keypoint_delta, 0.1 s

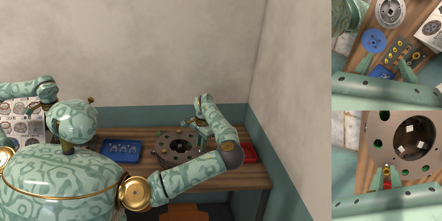R 164 863 1045, 0 100 0, -56 0 83, 18. L -435 786 1026, 0 100 0, -41 0 91, 66. Base. Camera 991, 1 55 84, 100 -2 0

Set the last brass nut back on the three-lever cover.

R500502500490500514510500484 B500500500
